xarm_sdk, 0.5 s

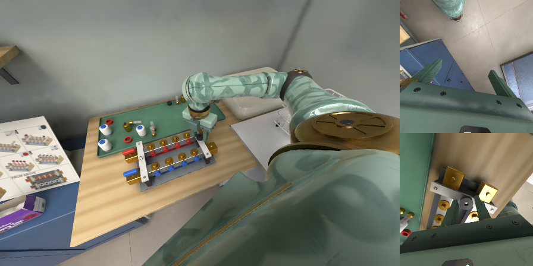R 358 -276 992, -1 -1 -100, -95 -31 2, 37. L 204 463 1123, 1 1 -100, -50 87 0, 110. Base. Head -42 50. Camera 110 -51 1409, 48 -43 -77, -67 -74 0
right.set_servo_cartesian([358.4, -276.0, 991.6, 179.0, -0.5, -72.2])
right.set_gripper_position(286)
left.set_servo_cartesian([204.2, 462.9, 1122.8, 179.8, 0.5, -150.0])
left.set_gripper_position(850)
base.move(0.0, 0.0, 0.0)
head.move(-41.9, 49.9)

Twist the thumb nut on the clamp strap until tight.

right.set_servo_cartesian([359.2, -275.8, 991.5, 179.1, 0.7, -6.8])
left.set_servo_cartesian([204.3, 463.0, 1122.7, 179.8, 0.5, -150.0])
base.move(0.1, 0.0, 0.0)
